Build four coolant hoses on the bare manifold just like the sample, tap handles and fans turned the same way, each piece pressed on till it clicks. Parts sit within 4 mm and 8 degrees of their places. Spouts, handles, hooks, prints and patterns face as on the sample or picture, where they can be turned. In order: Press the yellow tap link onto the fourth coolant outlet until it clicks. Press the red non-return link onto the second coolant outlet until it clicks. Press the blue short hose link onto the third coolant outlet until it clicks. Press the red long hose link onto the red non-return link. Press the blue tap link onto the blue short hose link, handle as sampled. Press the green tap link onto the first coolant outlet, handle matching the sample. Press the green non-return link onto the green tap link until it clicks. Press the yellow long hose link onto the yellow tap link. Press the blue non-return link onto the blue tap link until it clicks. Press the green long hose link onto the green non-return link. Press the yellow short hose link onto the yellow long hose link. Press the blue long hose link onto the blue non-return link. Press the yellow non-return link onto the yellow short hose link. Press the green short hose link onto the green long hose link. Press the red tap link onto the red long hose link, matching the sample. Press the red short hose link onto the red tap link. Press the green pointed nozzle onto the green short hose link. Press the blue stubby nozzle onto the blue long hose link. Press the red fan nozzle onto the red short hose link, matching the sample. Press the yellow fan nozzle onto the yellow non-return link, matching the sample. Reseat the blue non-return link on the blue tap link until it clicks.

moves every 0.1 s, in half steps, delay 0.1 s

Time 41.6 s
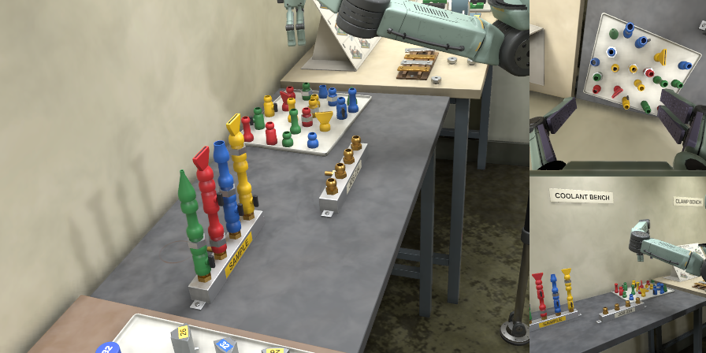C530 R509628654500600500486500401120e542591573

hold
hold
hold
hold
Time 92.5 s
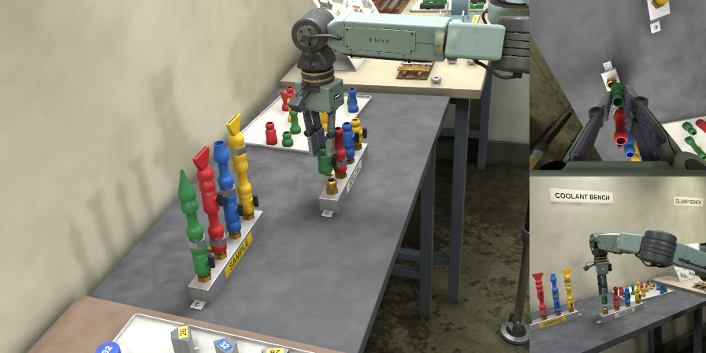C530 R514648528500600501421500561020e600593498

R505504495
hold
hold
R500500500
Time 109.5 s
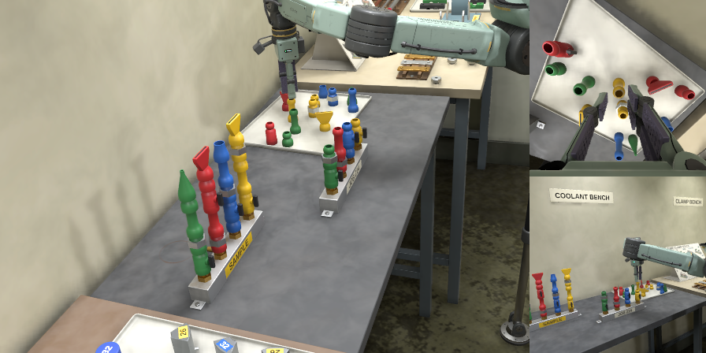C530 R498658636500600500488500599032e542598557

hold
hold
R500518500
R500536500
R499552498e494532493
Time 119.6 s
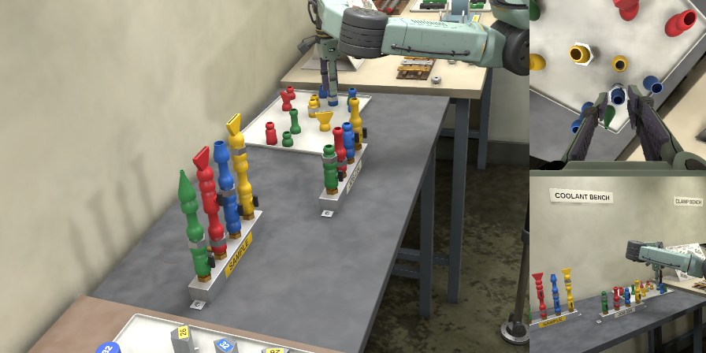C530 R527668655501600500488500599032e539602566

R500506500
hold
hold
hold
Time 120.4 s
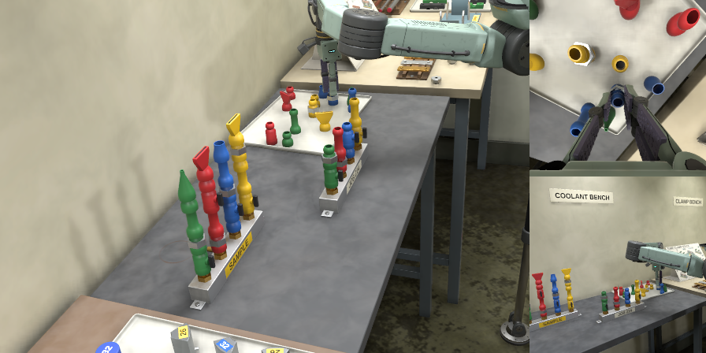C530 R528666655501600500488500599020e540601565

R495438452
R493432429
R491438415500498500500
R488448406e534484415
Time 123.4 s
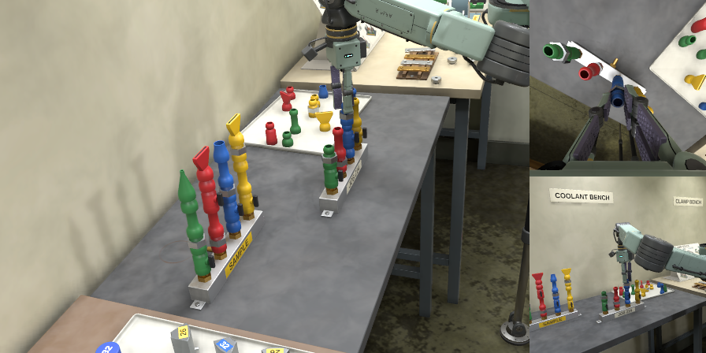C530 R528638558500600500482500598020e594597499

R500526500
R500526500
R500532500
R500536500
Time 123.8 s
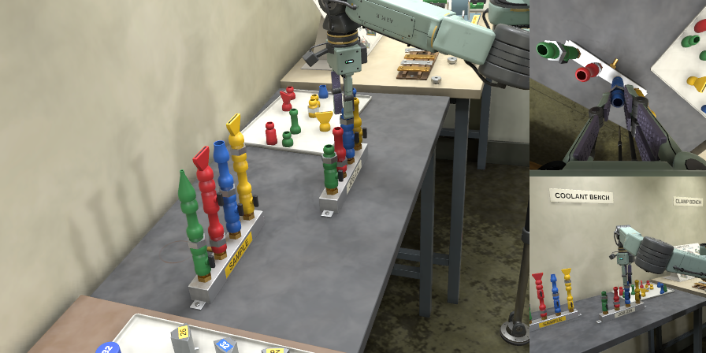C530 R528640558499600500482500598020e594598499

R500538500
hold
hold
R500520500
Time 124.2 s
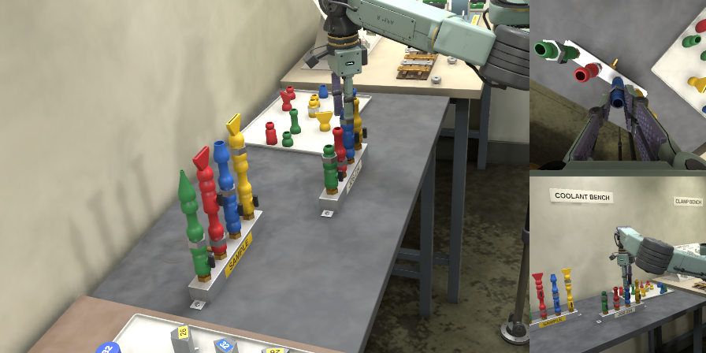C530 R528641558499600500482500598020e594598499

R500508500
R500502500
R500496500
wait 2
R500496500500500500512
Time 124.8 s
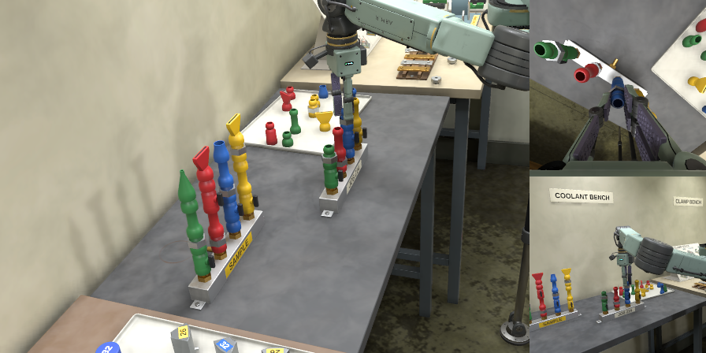C530 R528641558500600500482500598020e594598499

hold
hold
hold
hold
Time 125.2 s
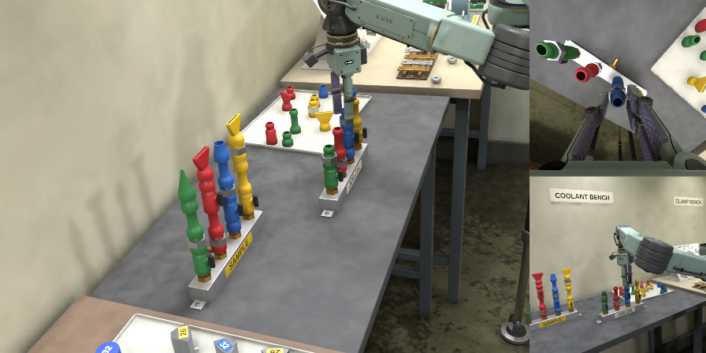C530 R528640558500600500482500598032e594598499

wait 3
R500488500
R500472500
R499452504
R496444514
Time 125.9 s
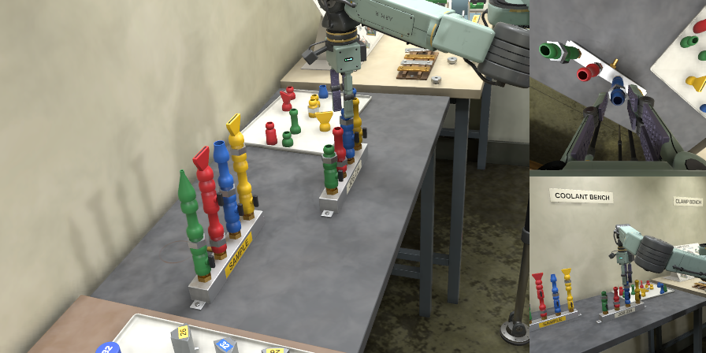C530 R528636558500600500482500598032e594595500

R481460536
R469486561
R459512584
R454524596
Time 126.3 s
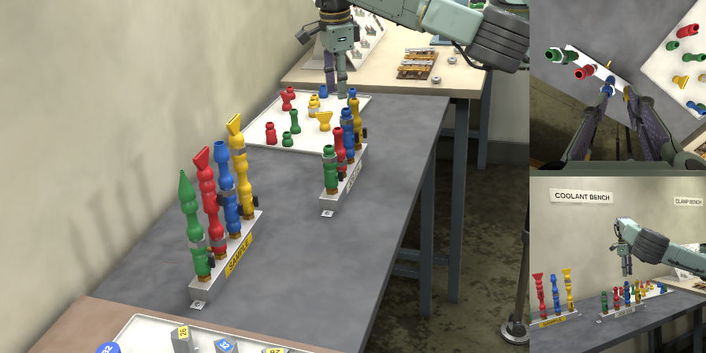C530 R523630567500600500482500598033e584590507

R452534603
R453538598
R453544598
R453546598
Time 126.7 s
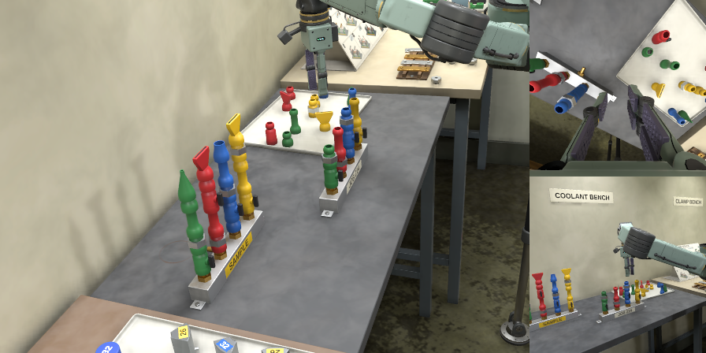C530 R514637588500600500482501598033e567590520

R452550597e428524568
R454554594
R458560587
R462562577
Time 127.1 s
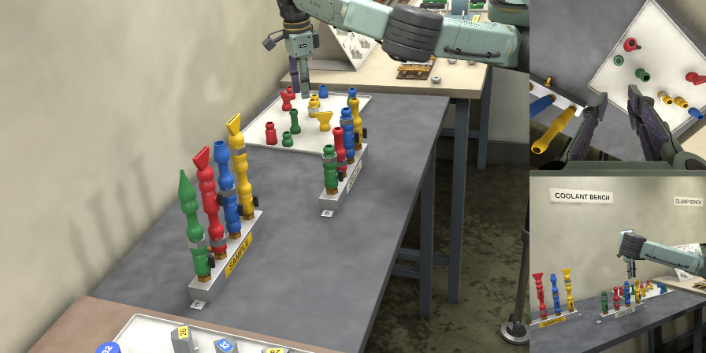C530 R504647607501600500482501598033e553594535

R473554553
R484544532
R493526512
hold
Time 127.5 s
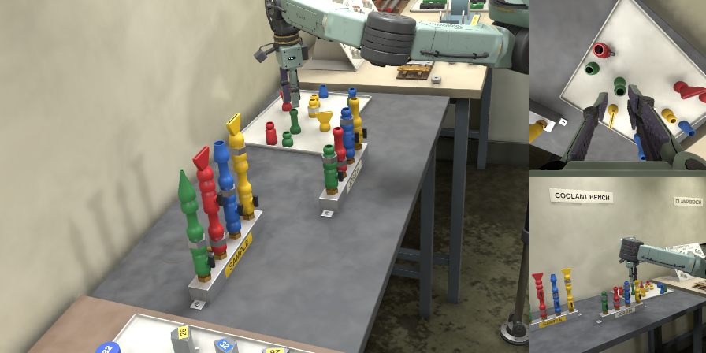C530 R499657618500600500482501598033e548599542

hold
hold
R500518500
R500536500
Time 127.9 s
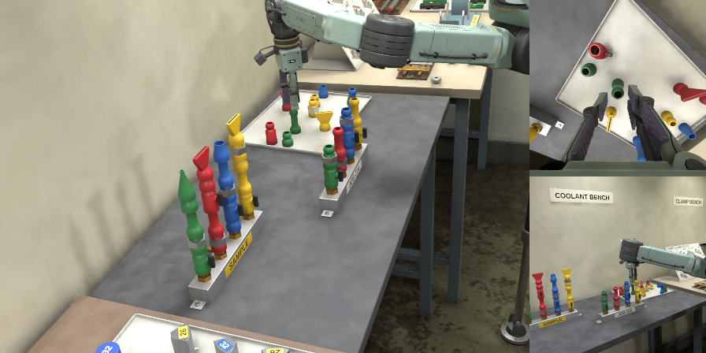C530 R499659618500600500482500598033e548599541

R499552498
R498556501
R500548500
R500530500502500499467
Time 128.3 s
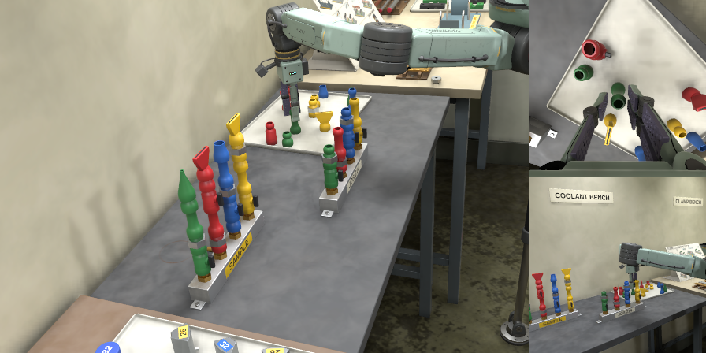C530 R499669618500600500482500598033e547604541

R499516498
R500508500
hold
hold
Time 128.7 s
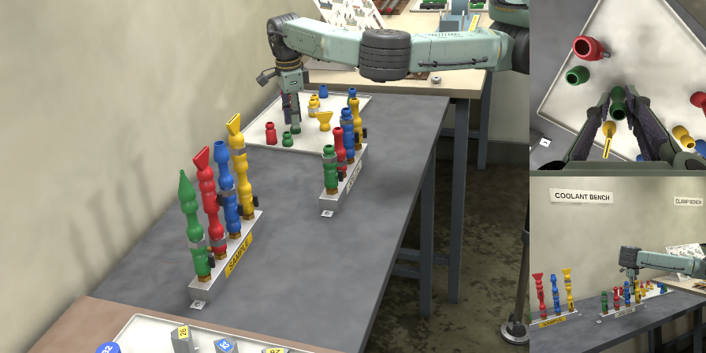C530 R499672618500600501481499598020e547606541

hold
hold
hold
R501490498
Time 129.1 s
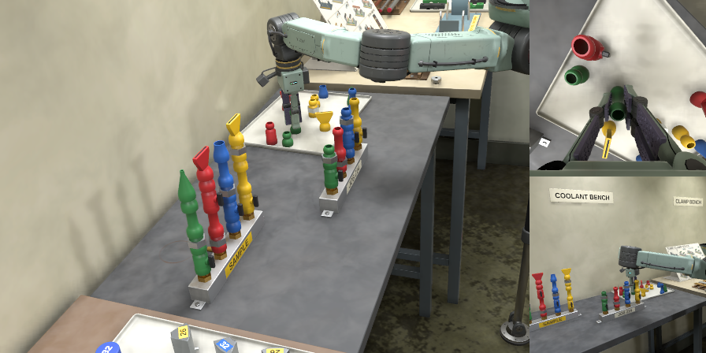C530 R499672618500600501481499598019e547606541

R502476493
R504452478
R506436461
R510430439
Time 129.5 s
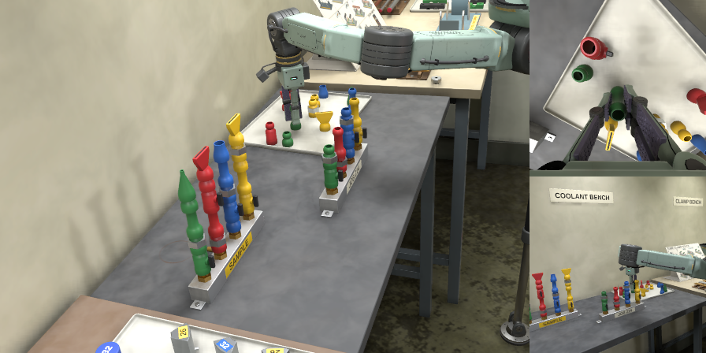C530 R500663613500600501481499598019e549601537

R514434423
R516440410498500501500
R517448406
R517456406e552490442
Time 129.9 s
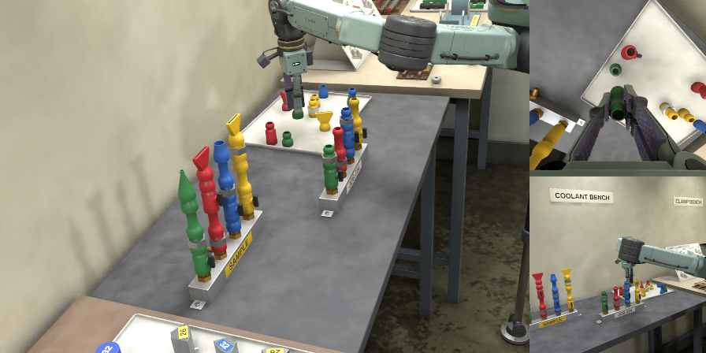C530 R503652598499600500482499598019e560595525

R516460404
R518464401
R519466399
R519468397
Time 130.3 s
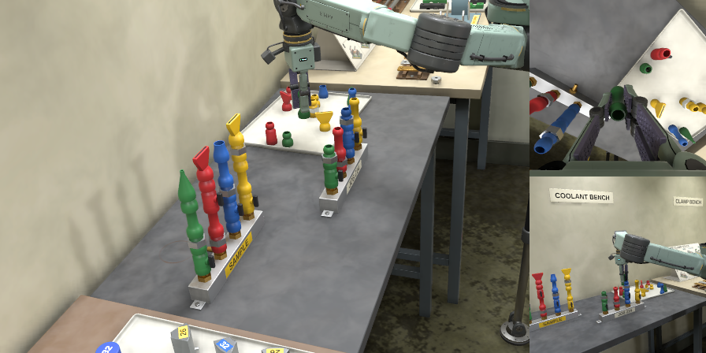C530 R506643578499600500482499598019e572594513

R519470397
R517472398
R519476397
R519480397
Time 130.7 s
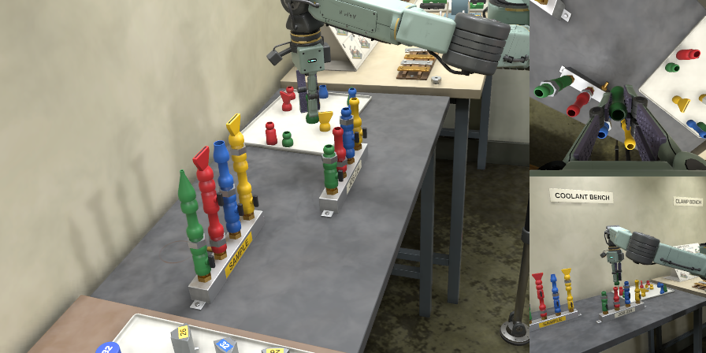C530 R510637556499600500482499598019e585593505

R519482397
R517486400
R516492408
R511500430
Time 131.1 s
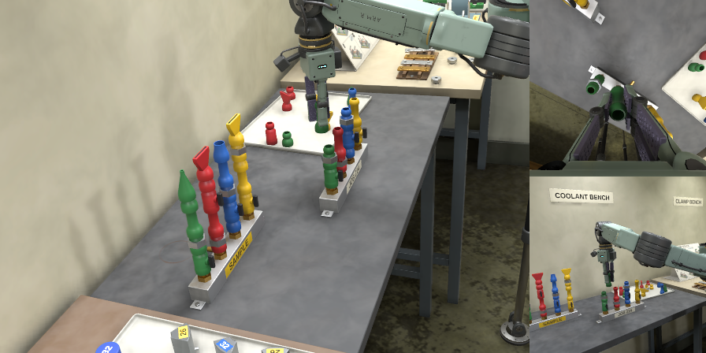C530 R514634535499600500482499598019e596594500

R507506459
R503508481
hold
hold
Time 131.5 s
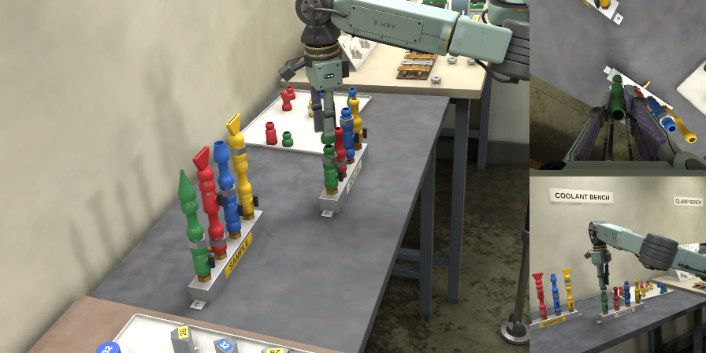C530 R515634527500600500482500598019e598595498

hold
hold
R502506501
R502514501
R500522500
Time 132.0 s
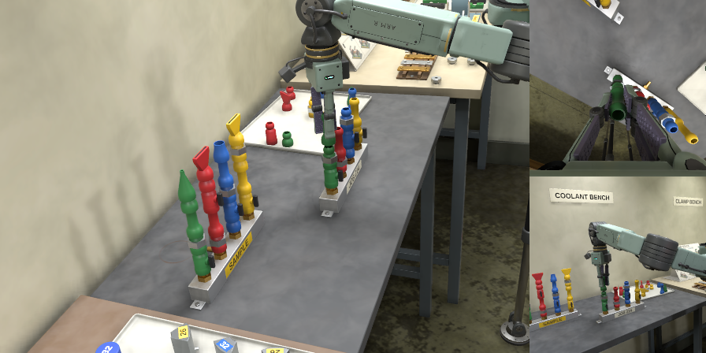C530 R515636527500600500482500598019e599596498

R500526500
R500526500
R500526500
R500524500
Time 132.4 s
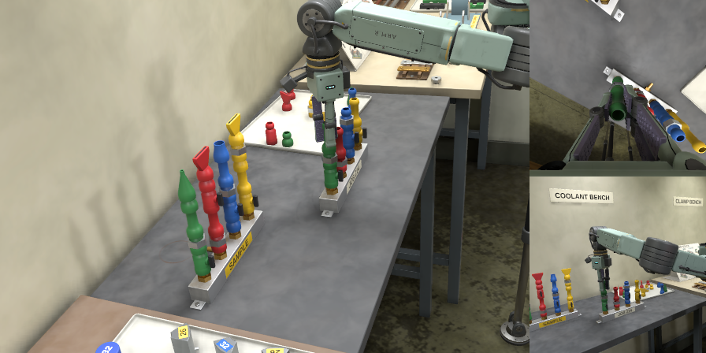C530 R515640527499600500481500598019e599598497

R500532500
R500536500
R500538500
hold
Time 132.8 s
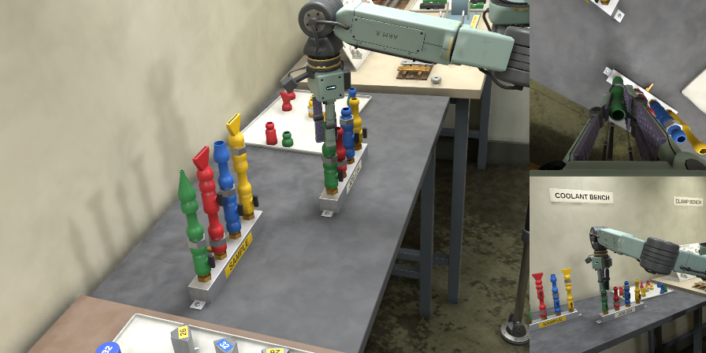C530 R515640527499600500481500598019e599598497

hold
R500522500
R500508500
R501502502
R501496502
hold
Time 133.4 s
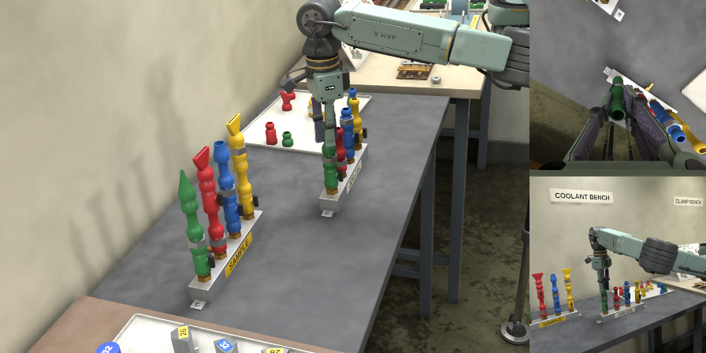C530 R515640527500600500481500598019e599598498

hold
R502496501500502500513
hold
R501496502500500500500
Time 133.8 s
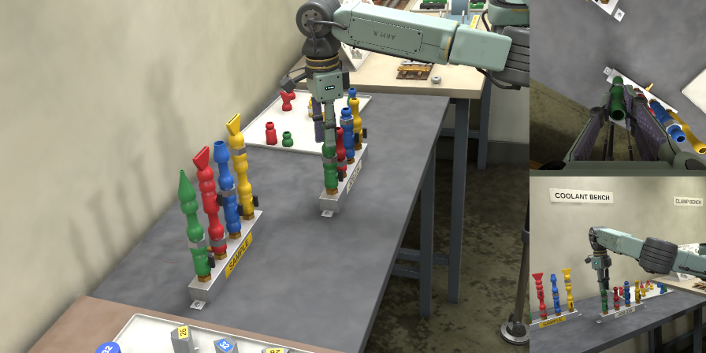C530 R515640527500600500482500598022e598597498

R500500500
hold
hold
hold
R500488500
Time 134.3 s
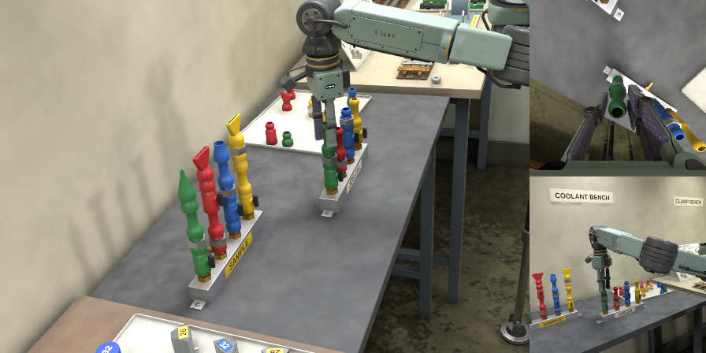C530 R515639527500600500482500598032e599597498

R500472500
R500444500e494478510
R499426502e491474513
R499424513e488466518
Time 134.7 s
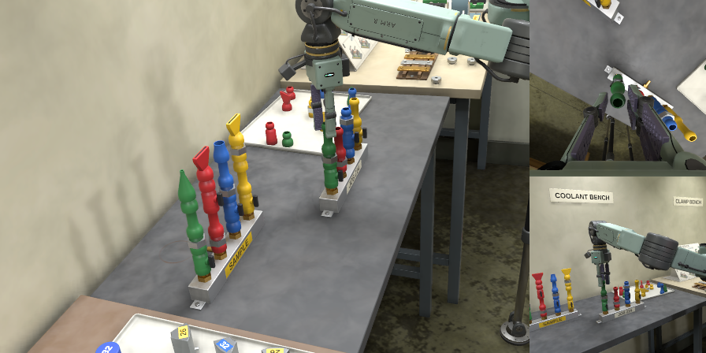C530 R515629528500600500482500598032e597593499

R499440527
R499468556
R499492584
R500510602
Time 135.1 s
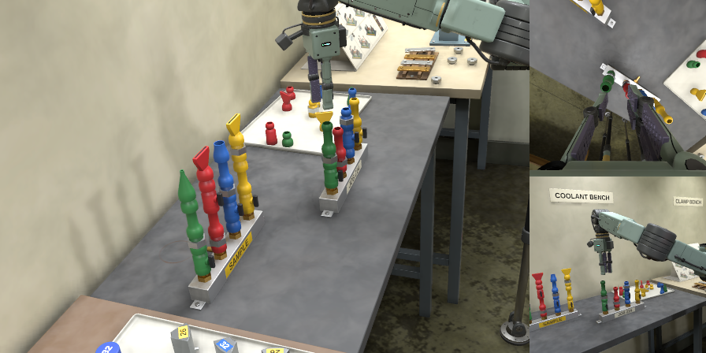C530 R515621538500600500482500598032e594588503

R499518608
R499522613
R499522608
R499524613
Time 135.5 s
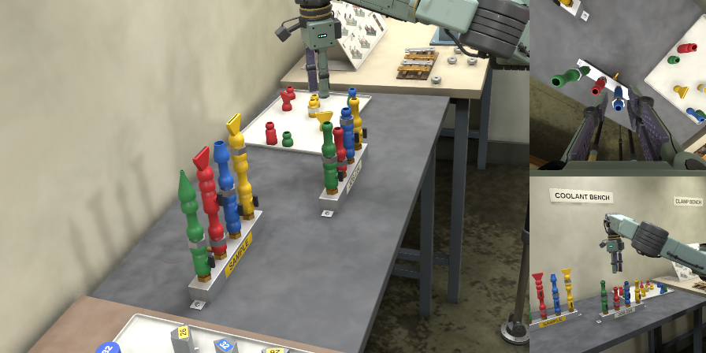C530 R515625561500600499482501598032e585585509

R500526610
R499528608
R500528610
R499528608e434518546
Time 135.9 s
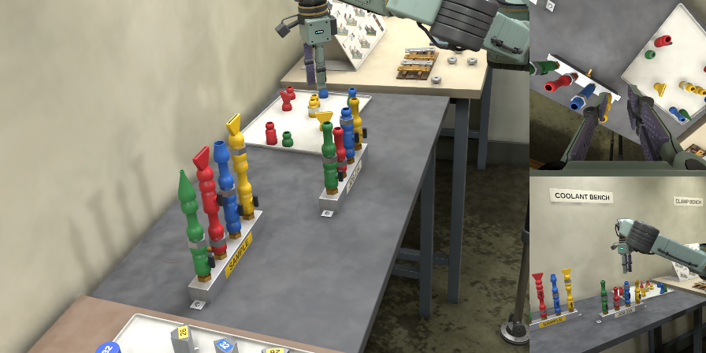C530 R515632587500600499482501598032e574584517

R498528611e425534550
R497530609e431526557
R500532610e439510565
R500534610
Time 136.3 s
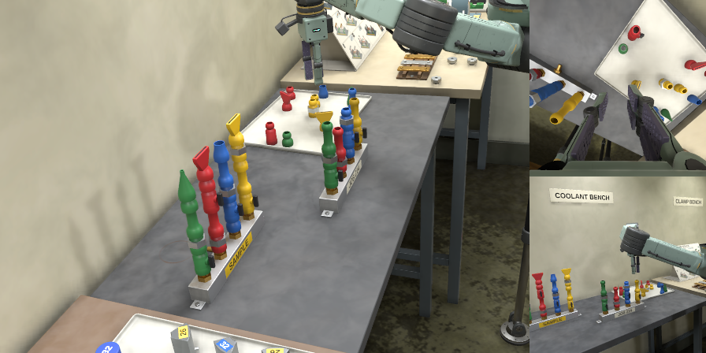C530 R515637607500600499482501598032e559588530

R499532606
R499534608
R499536606
R499540606
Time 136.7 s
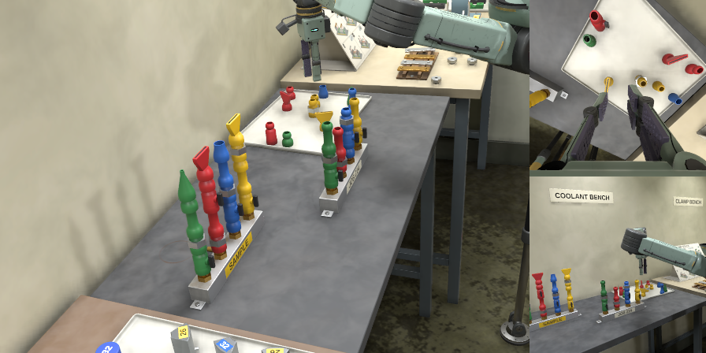C530 R515644629500600499482501598032e549589546

R499542606
R499544598
R500546587502500501500
R499542563
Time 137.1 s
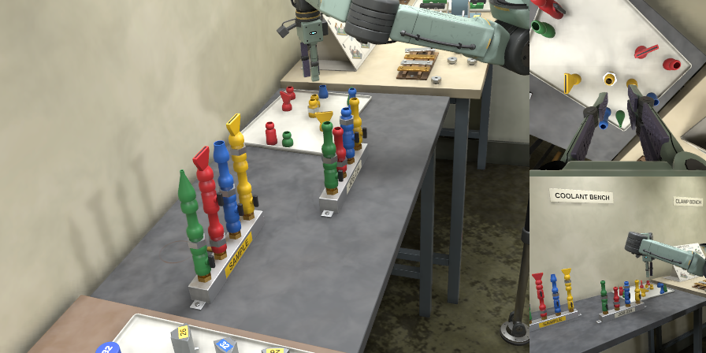C530 R515653650501600499482501598032e542593564

R498534538
R498518515
hold
R499500498
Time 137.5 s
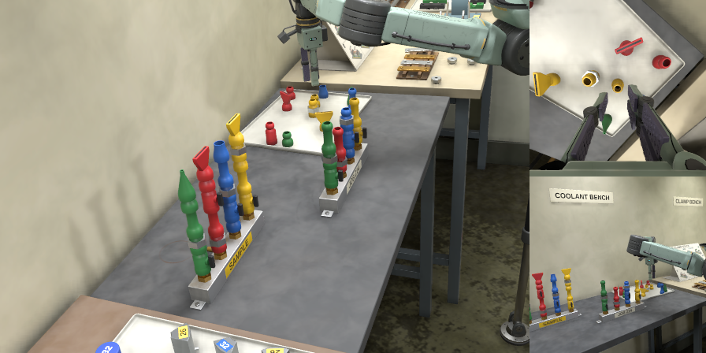C530 R515658655500600500482500598032e541595568

hold
hold
hold
R500518500
R501538502
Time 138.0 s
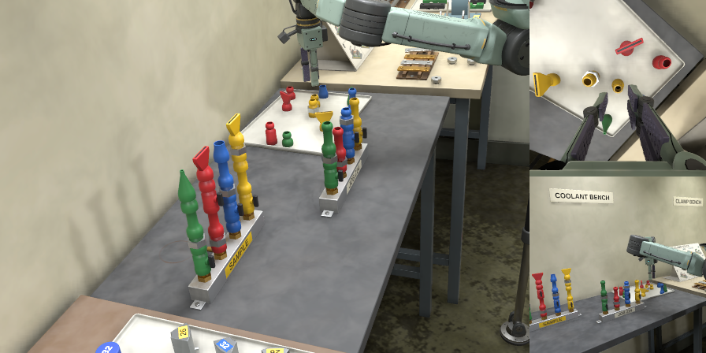C530 R515658655500600500482500598032e541596568

R501554502
R500558500
R500546500
R500532500500500500468
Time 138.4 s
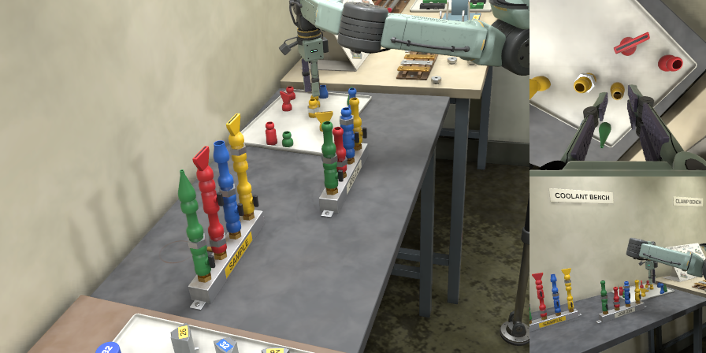C530 R515669655500600500482500598032e539601568

R500516500
hold
hold
hold
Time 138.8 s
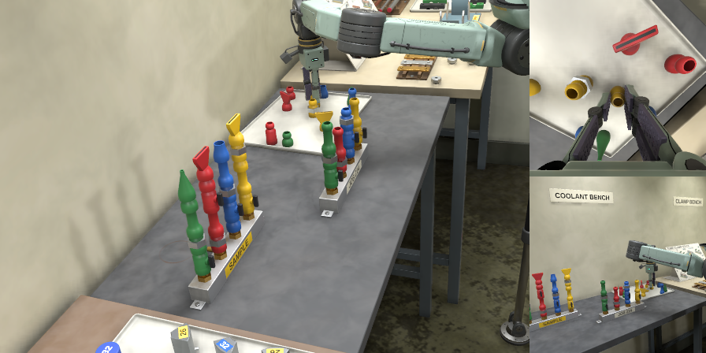C530 R515672655500600500482500598021e539602568

R499488498
R502472493
R505448480
R508428462
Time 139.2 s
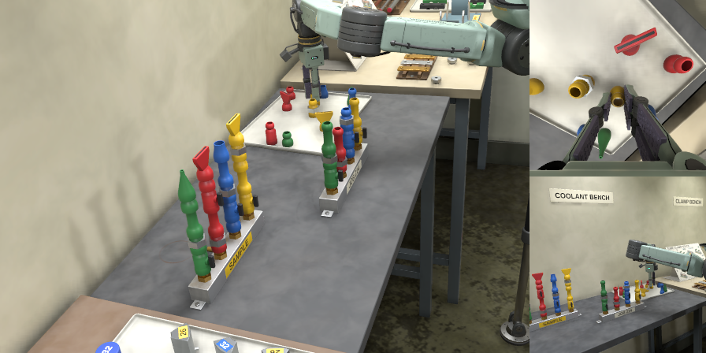C530 R515668654500600500482500598020e540599566

R514422440e523466442
R518426424
R521434413
R523438406e535488417
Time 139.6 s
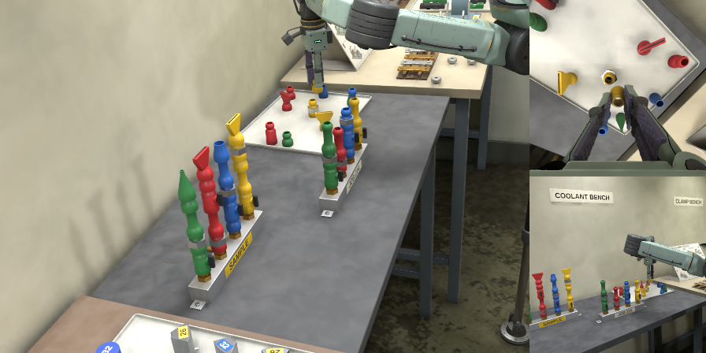C530 R518653641499600501482499598020e546591552

R524446400e533512412
R524452400e540508414
R523458398e549498417
R524458395
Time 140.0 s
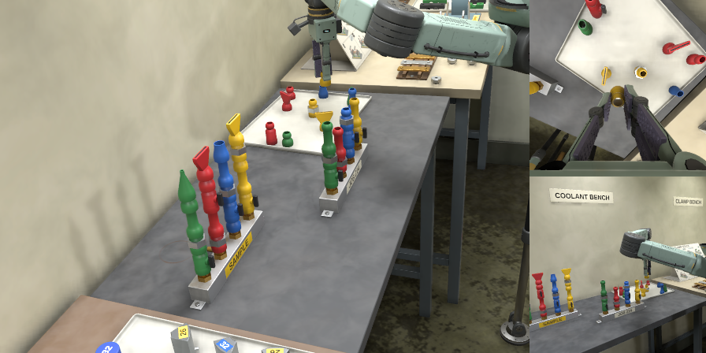C530 R523642620499600501482499598020e555592533

R524464395
R524466393e574486425
R525468391e581486427
R527472389e580502430
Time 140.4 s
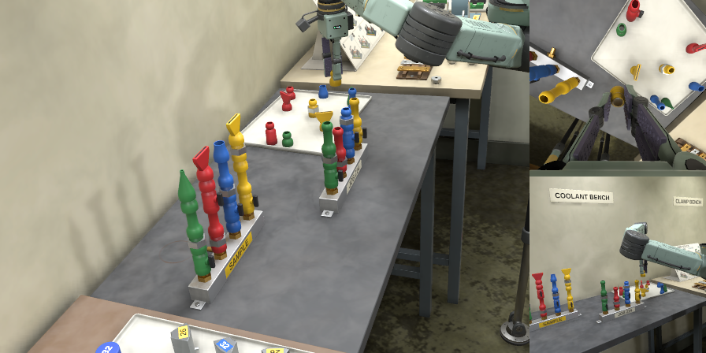C530 R528634598499600501482499598020e570590517

R525478391
R522486402
R518496424
R513504451
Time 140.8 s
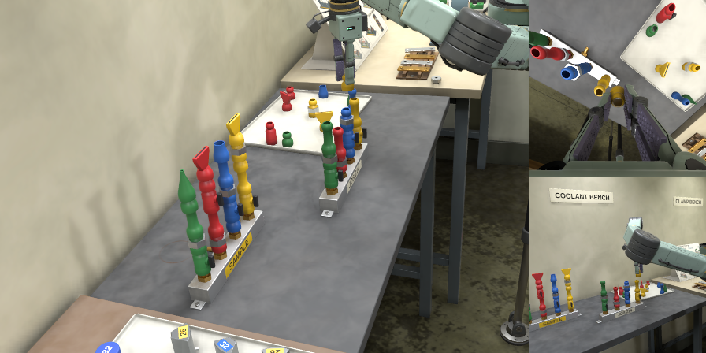C530 R533630577500600501482499598020e585594505

R506506476
hold
R500502500
hold
